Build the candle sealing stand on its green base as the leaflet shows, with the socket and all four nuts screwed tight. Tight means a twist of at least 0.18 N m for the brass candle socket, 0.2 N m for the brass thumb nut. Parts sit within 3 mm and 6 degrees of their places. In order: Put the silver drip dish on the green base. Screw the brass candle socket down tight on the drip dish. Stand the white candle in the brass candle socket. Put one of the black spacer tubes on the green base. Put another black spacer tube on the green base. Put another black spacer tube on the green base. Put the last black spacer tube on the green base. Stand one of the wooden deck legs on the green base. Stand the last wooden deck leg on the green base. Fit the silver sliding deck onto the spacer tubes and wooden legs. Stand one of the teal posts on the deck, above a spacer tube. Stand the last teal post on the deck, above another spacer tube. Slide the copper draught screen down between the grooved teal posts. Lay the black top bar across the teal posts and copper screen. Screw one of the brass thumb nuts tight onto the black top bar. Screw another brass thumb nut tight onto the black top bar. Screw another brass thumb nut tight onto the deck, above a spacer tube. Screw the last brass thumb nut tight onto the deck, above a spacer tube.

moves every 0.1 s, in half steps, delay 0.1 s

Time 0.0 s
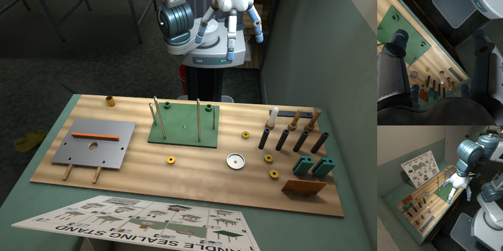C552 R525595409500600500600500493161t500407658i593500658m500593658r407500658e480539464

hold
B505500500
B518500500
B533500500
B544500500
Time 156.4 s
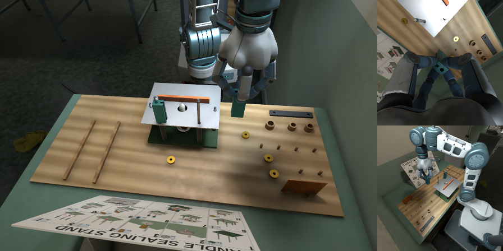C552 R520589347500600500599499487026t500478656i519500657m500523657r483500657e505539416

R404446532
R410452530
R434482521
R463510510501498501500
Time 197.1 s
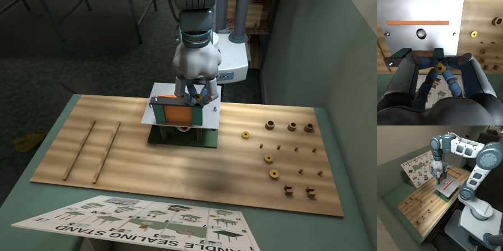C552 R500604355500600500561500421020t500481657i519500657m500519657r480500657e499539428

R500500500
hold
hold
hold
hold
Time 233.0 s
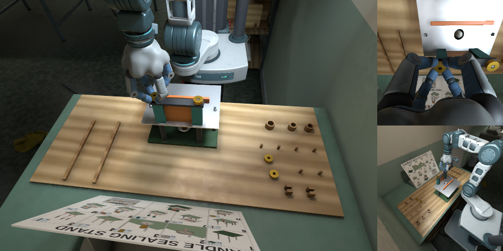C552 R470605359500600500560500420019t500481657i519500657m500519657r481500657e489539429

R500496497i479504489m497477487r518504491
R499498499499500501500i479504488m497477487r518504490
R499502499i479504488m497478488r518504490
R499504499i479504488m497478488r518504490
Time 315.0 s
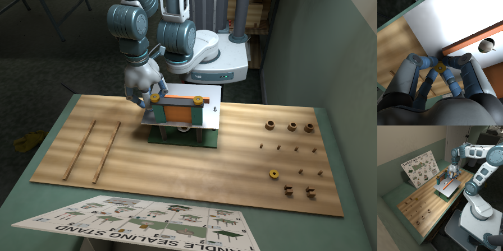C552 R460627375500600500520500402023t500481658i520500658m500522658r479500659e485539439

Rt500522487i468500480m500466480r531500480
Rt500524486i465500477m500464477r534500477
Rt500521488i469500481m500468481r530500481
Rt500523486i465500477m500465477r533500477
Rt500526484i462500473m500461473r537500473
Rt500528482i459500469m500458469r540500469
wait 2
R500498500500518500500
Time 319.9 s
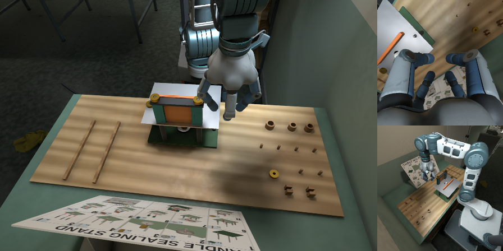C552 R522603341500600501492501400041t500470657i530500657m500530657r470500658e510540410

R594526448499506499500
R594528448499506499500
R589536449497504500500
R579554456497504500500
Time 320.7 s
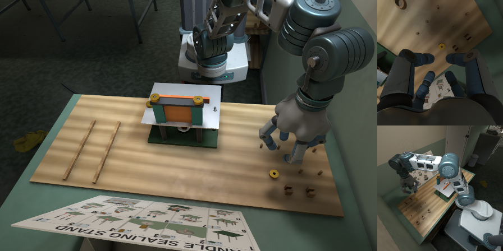C552 R554625323500600501486501401041t500470657i530500657m500530657r470500658e528551389

R501602499
R497582500
R496556501
R496526501
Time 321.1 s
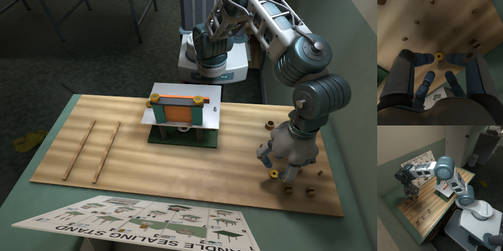C552 R555644323500600501486501401041t500470657i530500657m500530657r470500658e529554386

hold
hold
R500500500
hold
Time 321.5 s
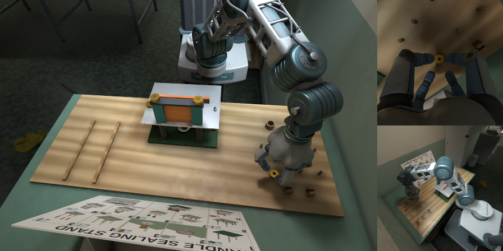C552 R554646323500600500486500401041t500470657i530500657m500530657r470500658e529554386

R500512503
R500534506
R500546506
R500546503
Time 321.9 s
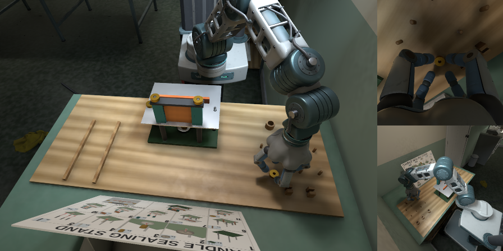C552 R555652324500600500486500401041t500470657i530500657m500530657r470500658e530556384

R500532500
R499516501
hold
hold
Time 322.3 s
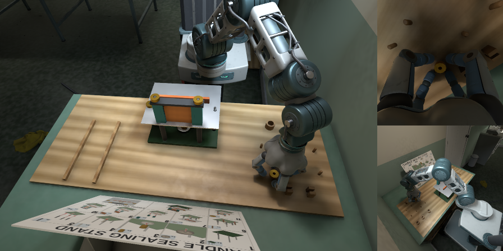C552 R555656324500600500486500401041t500470657i530500657m500530657r470500658e530557383

R500500500
Rt500504500i495500500m500495500r505500500
hold
Rt500504500i495500500m500495500r505500500
Rt500504500i495500500m500495500r505500500
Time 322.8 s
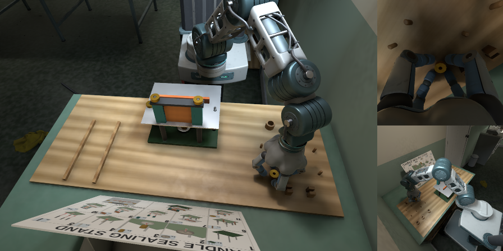C552 R554656324500600500486500401034t500473657i526500658m500526657r474500658e530557383

Rt500504500i495500500m500495500r505500500
Rt500504500i495500500m500495500r505500500
Rt500504500i495500500m500495500r505500500
Rt500504500i495500500m500499500r505500500
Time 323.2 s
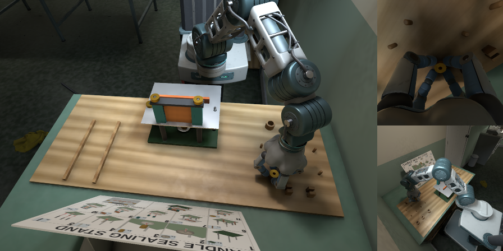C552 R554656324500600500486500401024t500478657i521500658m500521658r479500658e530557383

R500500500t500505500i500500499r500500499
Rt500504498i491500496m500491496r508500496
Rt500508495i483500491m500482491r516500491
Rt500512493i477500488m500476488r523500488
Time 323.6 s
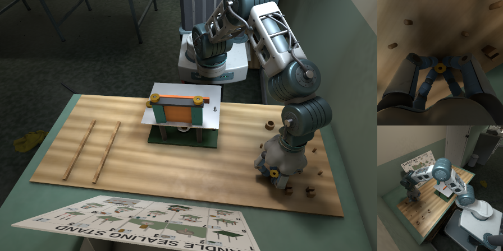C552 R555656324500600500487500401021t500480657i520500657m500520658r480500657e530557383

Rm500478488
Rr521500489
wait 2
R499476501
R493452510
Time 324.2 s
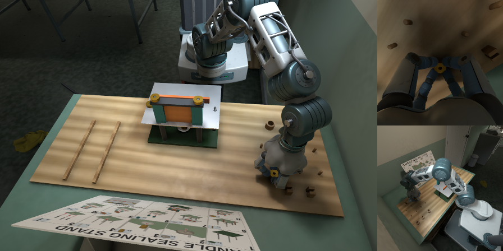C552 R554656324500600500486500401019t500481656i519500657m500519657r481500657e530557383

R475438532500502500500
R457438557
R446442571501504501500
R441446577501504501500
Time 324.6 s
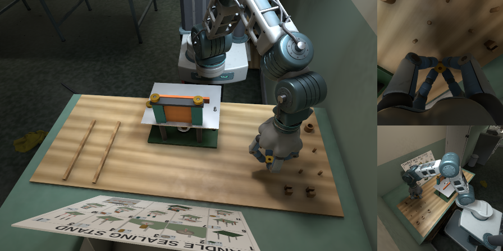C552 R549643332500600500485500401019t500481656i519500657m500519657r481500657e526550391

R438450577
R438450577501502501500
R437450576501504501500e442476585
R434450573503504500500e442484585
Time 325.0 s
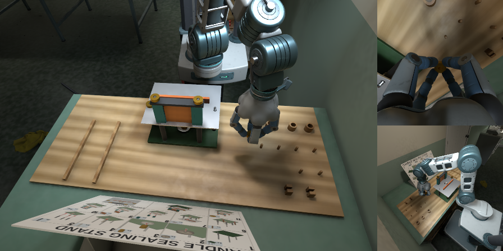C552 R536633348500600499483499401019t500481656i519500657m500519657r481500657e515541409

R427448569
R425448563503502500500
R422450554
R422458546503504500500
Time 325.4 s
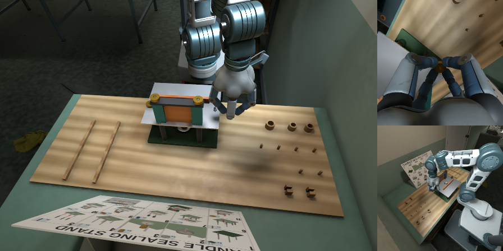C552 R519621363500600499481499402019t500481656i519500657m500519657r481500657e502539431

R443484529
R468512516
R487518504
R496508501
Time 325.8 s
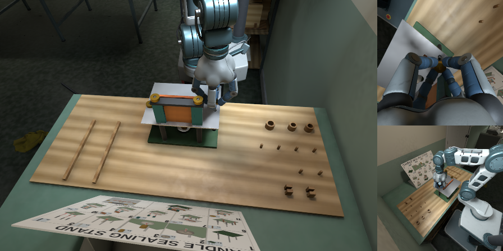C552 R511621367501600500480500402019t500481656i519500657m500519657r481500657e499540436

hold
hold
hold
R501502501
R503504503
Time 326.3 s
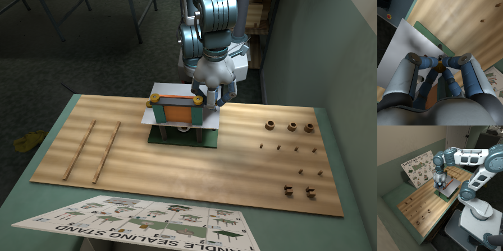C552 R511621367500600500480500402019t500481656i519500657m500519657r481500657e499540436

R506506503
R507508504
R507508504
R506510503
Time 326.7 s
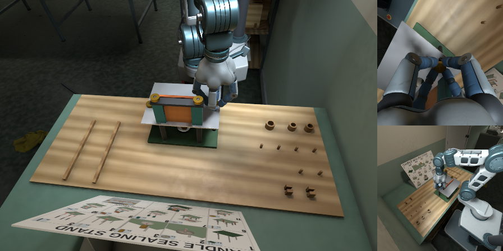C552 R512622368500600500480500402019t500481656i519500657m500519657r481500657e499540436

R503510500499502501500
R500510500
R500510500500500500500
R500512500i479501488r520501490
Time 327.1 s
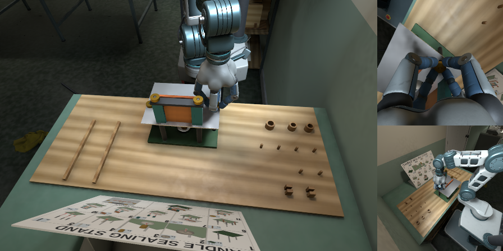C552 R513625368500600500479500402019t500481656i519500657m500519657r481500657e499540436

R500512500
R499510501
R499510501
R500510500
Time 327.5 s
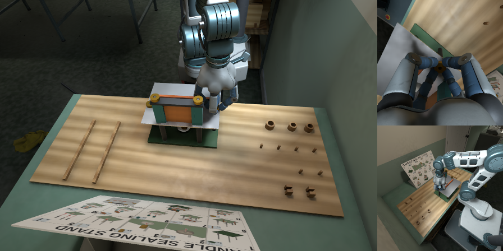C552 R513627368500600500479500402019t500481656i519500657m500519657r481500657e499539435

R500500500
hold
hold
hold
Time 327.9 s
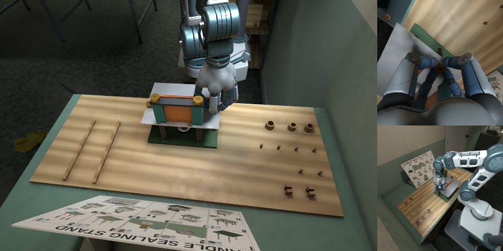C552 R513627368500600500479500402019t500481656i519500657m500519657r481500657e499539435

hold
hold
Rt500508496i485501493m500485492r515501493
Rt500502499i496500498m500495498r504500498
Rt500499500i501500500m500501500r499500500
Rt500497500i503500500m500503500r497500500
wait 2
Ri501500500m500502500r498500500
Ri501500500
Rt500499501i501500500
Ri501500500
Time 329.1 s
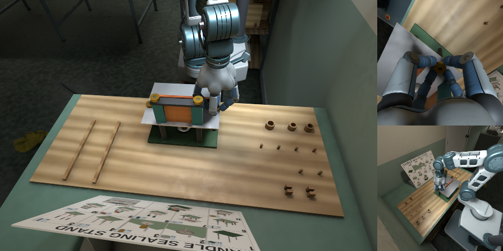C552 R513627368500600500479500402029t500476658i523500657m500524657r476500658e499539435

Ri501500500
hold
R501500507
R504500521
R494500522
R474500516
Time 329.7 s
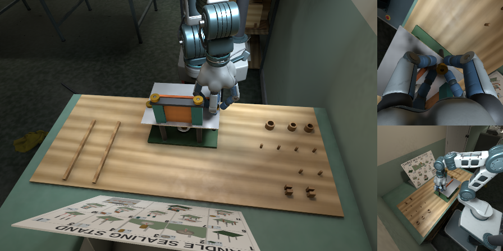C552 R513627370500600499479499402033t500476658i524500657m500528659r476500658e499540437

R465502498m500494498
R473502471m500492498
R492502453i493500498m500494498
R511504451i489500497m500498499
